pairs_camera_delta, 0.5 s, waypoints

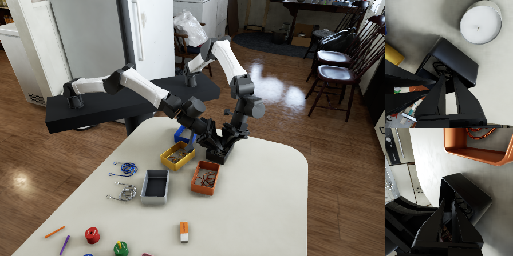R 103 83 966, 81 52 28, -55 51 66, 14. L 134 68 1007, -29 95 14, 91 22 36, 14. Camera 679, 2 -81 -59

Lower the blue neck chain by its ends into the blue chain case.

R: position x=-12 y=-12 z=+1 rotation rx=+3.4 ry=-0.8 rz=+2.3 | L: position x=+0 y=-14 z=-7 rotation rx=-0.3 ry=-0.2 rz=-1.5 grip=-1
